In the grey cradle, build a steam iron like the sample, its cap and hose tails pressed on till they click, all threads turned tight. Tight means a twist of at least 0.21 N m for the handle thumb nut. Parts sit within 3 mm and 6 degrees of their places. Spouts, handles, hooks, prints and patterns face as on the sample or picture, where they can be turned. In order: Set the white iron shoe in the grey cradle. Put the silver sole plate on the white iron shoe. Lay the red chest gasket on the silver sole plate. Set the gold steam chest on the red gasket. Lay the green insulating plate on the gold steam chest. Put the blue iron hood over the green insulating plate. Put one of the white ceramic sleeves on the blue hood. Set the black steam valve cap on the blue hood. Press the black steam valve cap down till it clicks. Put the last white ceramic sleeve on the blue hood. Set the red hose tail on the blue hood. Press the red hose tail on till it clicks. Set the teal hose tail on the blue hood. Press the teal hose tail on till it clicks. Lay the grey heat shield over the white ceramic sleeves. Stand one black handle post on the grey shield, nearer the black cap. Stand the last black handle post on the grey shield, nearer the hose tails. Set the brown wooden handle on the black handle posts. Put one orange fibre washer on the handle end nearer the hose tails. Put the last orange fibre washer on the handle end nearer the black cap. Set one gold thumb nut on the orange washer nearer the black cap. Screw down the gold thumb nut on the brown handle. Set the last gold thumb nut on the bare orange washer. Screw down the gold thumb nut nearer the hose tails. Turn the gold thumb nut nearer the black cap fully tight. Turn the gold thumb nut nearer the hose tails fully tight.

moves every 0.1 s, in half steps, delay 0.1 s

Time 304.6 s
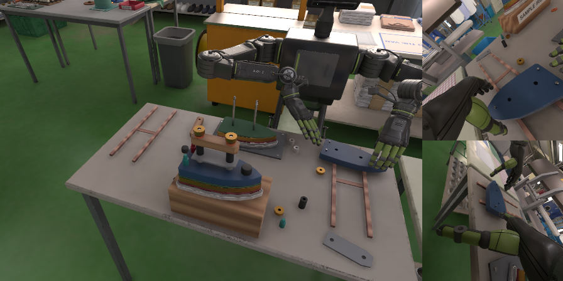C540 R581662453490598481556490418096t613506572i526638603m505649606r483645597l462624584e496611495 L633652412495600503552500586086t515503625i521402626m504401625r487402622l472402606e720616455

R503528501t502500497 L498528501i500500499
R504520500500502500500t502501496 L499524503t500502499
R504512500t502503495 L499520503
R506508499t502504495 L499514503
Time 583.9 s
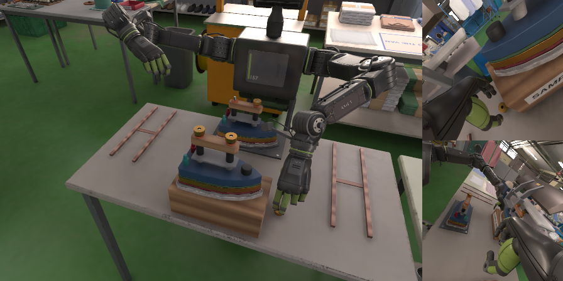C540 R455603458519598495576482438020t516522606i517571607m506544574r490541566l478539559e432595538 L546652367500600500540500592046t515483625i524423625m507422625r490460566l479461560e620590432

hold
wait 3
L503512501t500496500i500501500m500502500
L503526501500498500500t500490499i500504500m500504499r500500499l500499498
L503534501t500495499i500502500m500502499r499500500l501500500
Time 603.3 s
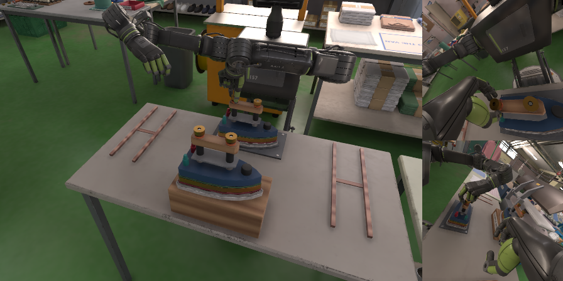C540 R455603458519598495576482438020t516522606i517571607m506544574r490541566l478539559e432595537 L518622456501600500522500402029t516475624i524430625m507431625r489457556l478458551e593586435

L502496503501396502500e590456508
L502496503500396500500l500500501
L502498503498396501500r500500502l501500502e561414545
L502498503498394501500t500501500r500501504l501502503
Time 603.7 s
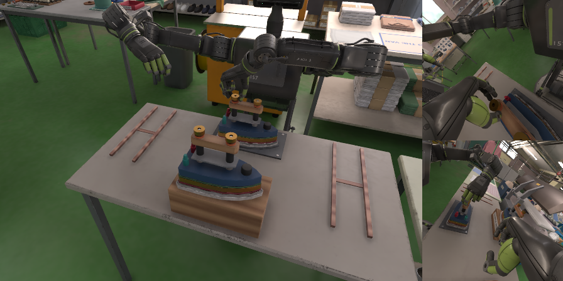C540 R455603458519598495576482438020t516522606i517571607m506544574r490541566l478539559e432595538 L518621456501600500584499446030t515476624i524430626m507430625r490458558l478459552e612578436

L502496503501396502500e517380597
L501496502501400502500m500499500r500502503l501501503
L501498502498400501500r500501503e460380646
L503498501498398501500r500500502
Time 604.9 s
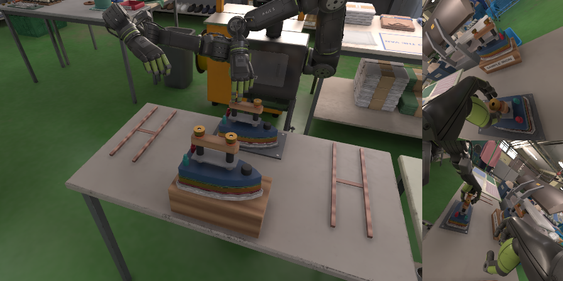C540 R455603458519598495576482438020t516522606i517571607m506544574r490541566l478539559e432595537 L518622456500600500484500599032t515477624i524430626m507430625r490460566l478461559e587546475

L503500501500396500500e425582439
L503500501502398499500e437580449
L503500501502430499500
L504500502502472499500
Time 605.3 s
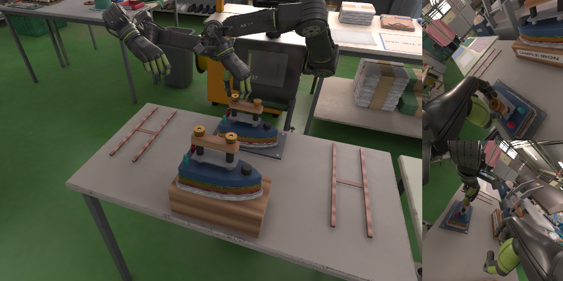C540 R455603458519598495576482438020t516522606i517571607m506544574r490541566l478539559e432595537 L518622456500600500420500559032t515477624i524430626m507430625r490460566l478461559e572561463

hold
R504496502
Lt500496500i500504500m500503500
Lt500495500i500506500m500504500
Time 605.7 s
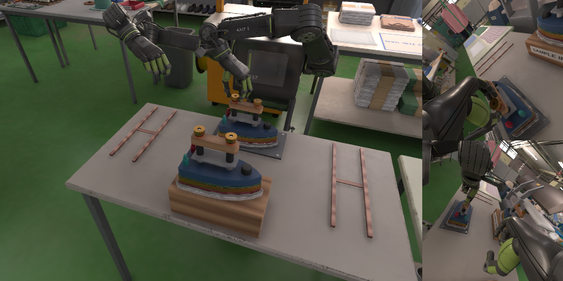C540 R455603458519598495576482438020t516522606i517571607m506544574r490541566l478539559e432595537 L518622457501600500413500549032t515477624i524430626m507430625r490460566l478461559e570563462

Lt500495500m500504500
Lt500495500i500506500m500504500
Lt500495500i499501500m500505500
L501500502500502500500t500498499i499503499m500501500
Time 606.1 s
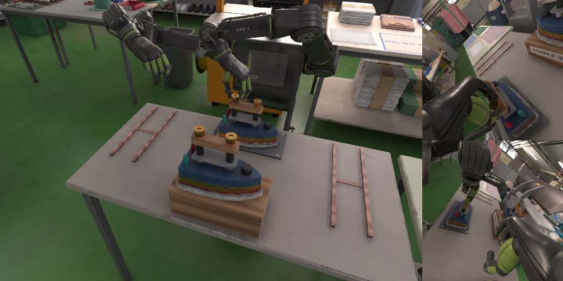C540 R455603457519598495576482438020t516522606i517571607m506544574r490541566l478539559e432595537 L518622457501600500413500549023t515472625i524435626m507433625r490460566l478461559e570563462

L501500502500504500500t500491497i499506498m499503498r500500499l501500499
L501500502500536500500t501487496i499508498m499505498r500500497l501500497
L503498501501576502500i499508498m500505498
L503498501501598502500t501489497r500500497l501500497
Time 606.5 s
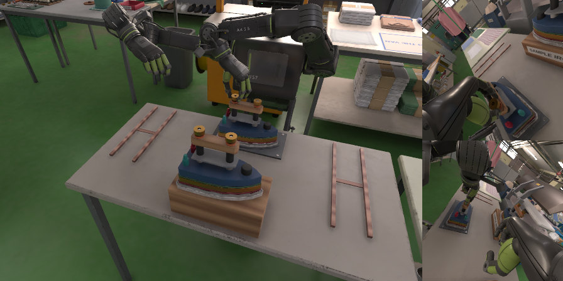C540 R455603457519598495576482438020t516522606i517571607m506544574r490541566l478539559e432595537 L518622457501600500419501558020t515470624i524436626m506434625r490460565l479461558e572563462

L503498501500604500500t501488497m500506498r500500497l501499498
L503498501500604500500t501486496i499508498m500507498l501499498e569496464
L503498501501604502500t501484495i498509497m500507497r500500497l500500498
L503498501501604502500m500507497l500500498
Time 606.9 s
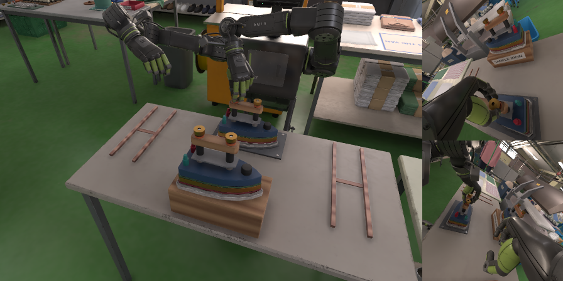C540 R455603458519598495576482438020t516522606i517571607m506544574r490541566l478539559e432595537 L518622457501600500481500598019t516470624i524437626m506435625r490460561l479460555e585560455

L501498502500604500500t500488496i499506498m500505498r500499497l500500498e580532446
L501498502500604500500t500489497l500499498
L501498502502604499500m500504499r500499498
L501498502502604499500i499505499r500499498l500499499e566568450
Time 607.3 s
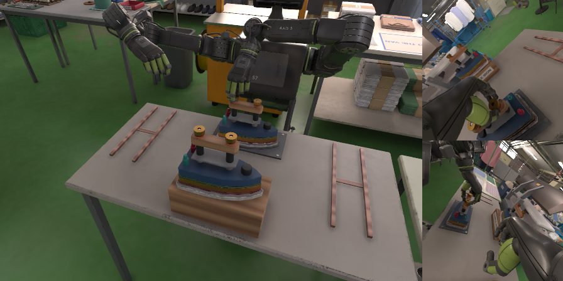C540 R455603458519598495576482438020t516522606i517571607m506544574r490541566l478539559e432595537 L518622457500600500555500583019t515470624i524437625m506435625r490459558l479460552e602567443

L501498502500604500500
L501498502500604500500t501487496m500505498r500499499l500499499
L498498501500602500500t501485496i499505498r499498499e507590464
L498498501500602500500t501483495i499506498m500506498e482594469
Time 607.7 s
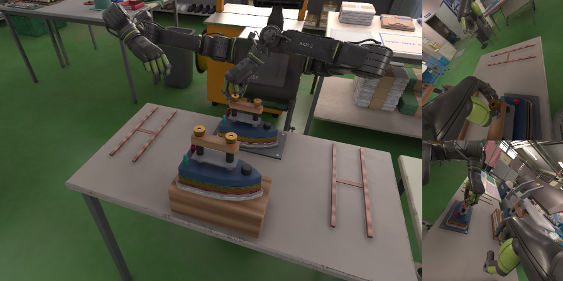C540 R455603457519598495576482438020t516522606i517571607m506544574r490541566l478539559e432595537 L518622457501600500598499521019t515471624i524438625m506435625r490458556l478459551e614583434

L500498500502604499500t500481494i499507498
L498498501502606499500i499506498
L499498503502606499500
L499498503502606499500t498482494e419520508
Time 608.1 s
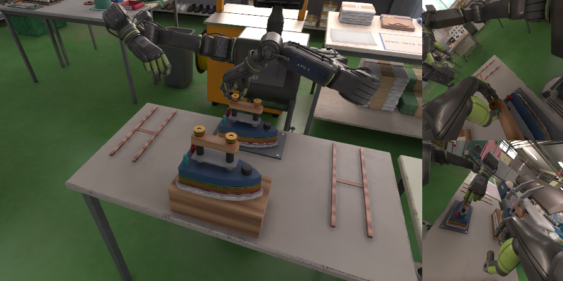C540 R455603458519598495576482438020t516522606i517571607m506544574r490541566l478539559e432595537 L518622456500600500585500448019t517471624i524438625m506436624r490457556l478458551e607600429

L499498503502606499500t498482494
L499498503500606500500e406484525
L500498504499606498500e414460534
L500498504499596498500e423446538
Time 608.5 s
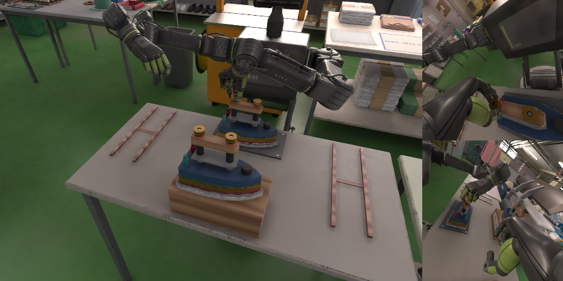C540 R455603457519598495576482438020t516522606i517571607m506544574r490541566l478539559e432595537 L518622456499600501525501403019t517470624i524437625m506436625r490457556l478458551e590602432

L500498504501582497500e440446540
L500498504501572497500t497483495i498508498e449436544
L500498504499552498500e467440538
hold
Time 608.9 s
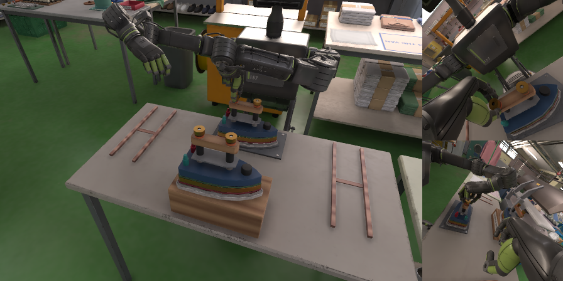C540 R455603457519598495576482438020t516522606i517571607m506544574r490541566l478539559e432595537 L518622456500600501463501407019t517470624i524437625m506435625r490457556l478458551e577591439

L500498504499506498500
Lt496484494
Lt496485495
L501498506t498493498i499504499m500503499
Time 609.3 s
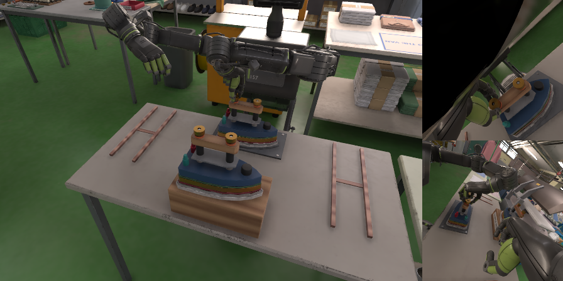C540 R455603457519598495576482438020t516522606i517571607m506544574r490541566l478539559e432595537 L518622456500600501454501411019t517469624i524436626m506435625r490457556l478458551e576587442

Lt501500500i500499500m500501500
L501498506497472499500t500502500i500497500m500498500e518492494
L501498506497430499500t500504500i500495500m500495500
L505496504499404498500t499503500
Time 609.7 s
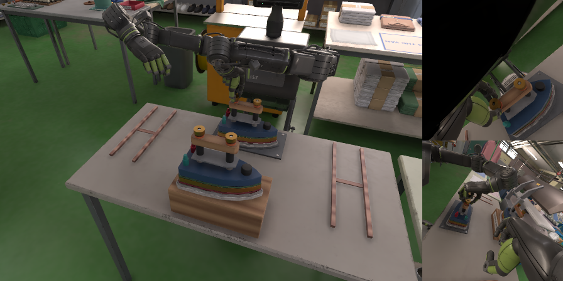C540 R455604458520598495576482438020t516522606i517571607m506544574r490541566l478539559e432595537 L518622457500600501461501408022t518472624i524434626m506435625r490457556l478458551e577586441

L505496501500396500500t500502500m500498500
L505498501500394500500i500499500e596506470
L504496502500396500500
L502496503500396500500t499501500i500498500r500501502l500501501
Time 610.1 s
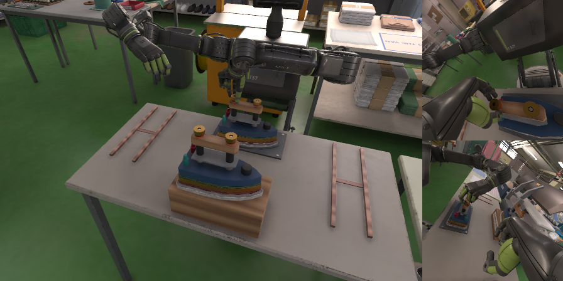C540 R455603457519598495576482438020t516522606i517571607m506544574r490541566l478539559e432595537 L518622456500600500533500406029t517475624i524431626m506431625r490457556l478458551e596586434

L502498503498396501500i500499500m500499500r500502506l501502505e585444518
L502498503498396501500
L504496502498398501500r500501504e551404556
L504496502501400502500r500501503l500500503
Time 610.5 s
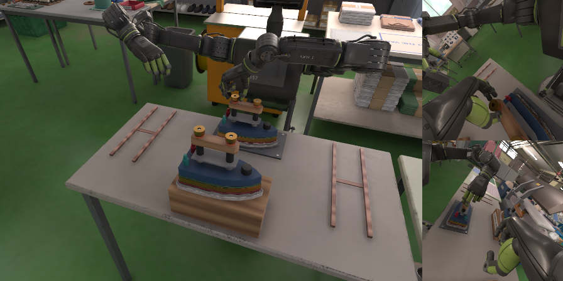C540 R455603458519598495576482438020t516522606i517571607m506544574r490541566l478539559e432595537 L518622456501600500590499456031t516476624i524430626m506430625r490459560l478460555e614576437

L502498503501402502500t499501500r500501503l500500503e504382602
L502498503500404500500m501500501r500501503l500500502
L501498502498402501500r500500502l500500502e449388650
L502496499498398501500r500500502e435416642
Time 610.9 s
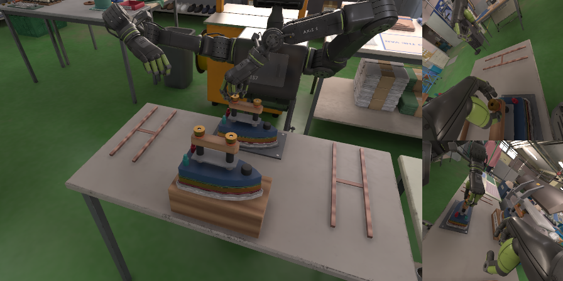C540 R455604458519598495576482438020t516522606i517571607m506544574r490541566l478539559e432595537 L518622457501600501596499526032t515477624i524430626m506430625r490460564l478460558e615552458

L503496498498396501500l501500501e433456595
L503498498500396500500e432490542
L501498497498396501500e427510506
L501498497498394501500e419526480
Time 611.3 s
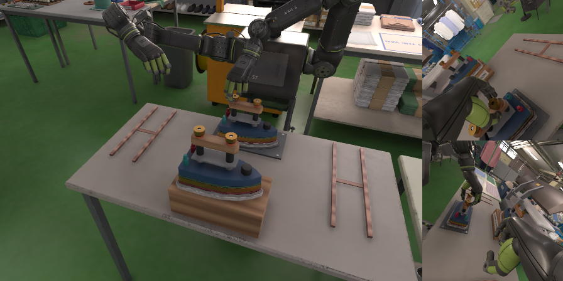C540 R455603458519598495576482438020t516522606i517571607m506544574r490541566l478539559e432595537 L518622457500600500552499586032t515477624i524430626m507430626r490460566l479460559e602540479

L500498500500394500500e416538463
L501500502500396500500e413552454
L501500502500396500500e416564447
L501500502500396500500e422576441
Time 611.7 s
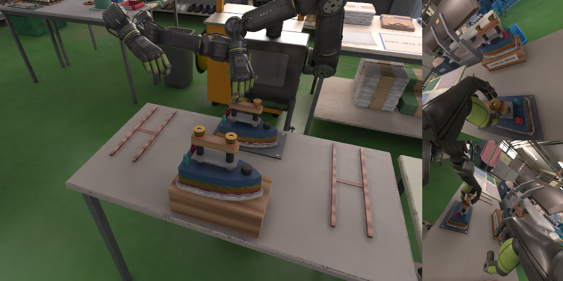C540 R455603458519598495576482438020t516522606i517571607m506544574r490541566l478539559e432595537 L518622456500600500476500597032t515477624i524430626m507430626r490460566l479460559e585547473

L501500502502396499500e429586442
L503500501502408499500e447568464
L503500501500446500500
hold
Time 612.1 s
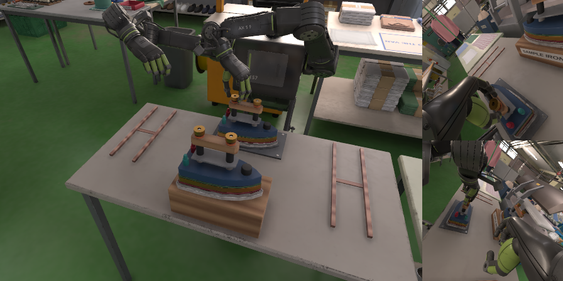C540 R455604457519598495576482438020t516522606i517571607m506544574r490541566l478539559e432595537 L518622456501600500417501555032t515477624i524430626m507430626r490460566l479460559e571563462

L504498502
hold
Lt500495500i500506500m500506500
hold
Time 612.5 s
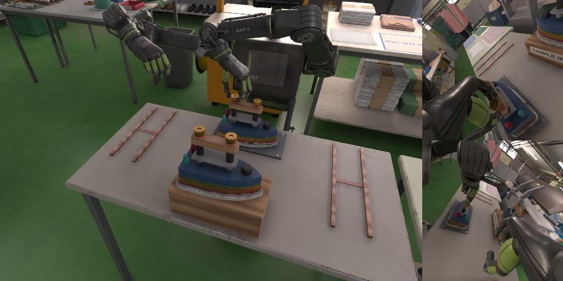C540 R455603458519598495576482438020t516522606i517571607m506544574r490541566l478539559e432595537 L518622457500600500413501549032t515477624i524430626m507430626r490460566l479460559e570563462

Li500506499m500506499
L504498502t500496500i500506499m500501499
Lt500496500i500506500
L502498503502502499500t500496499i499502500m500504499
